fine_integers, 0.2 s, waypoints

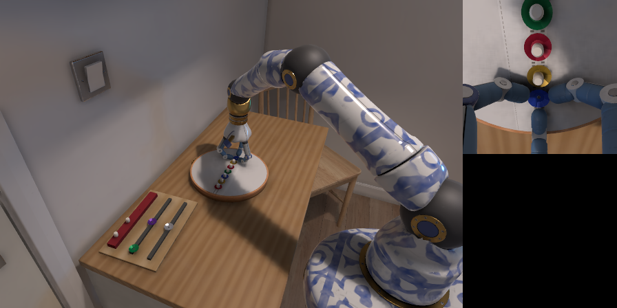R 573 -275 23, 0 0 -100, 92 -39 0, 24, tips 0 -21 132, 17 9 132, -17 9 132. Base. Camera 204 462 626, 38 -72 -58, -88 -48 3
57293,-27537,2293,-26152,-17349,-62,2359,0,-2099,13205,1703,925,13163,-1683,884,13160,0,0,0

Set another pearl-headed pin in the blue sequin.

57285,-27443,3488,-26155,-17351,-65,2499,0,-2046,13270,1771,1003,13262,-1776,1014,13254,0,22,1
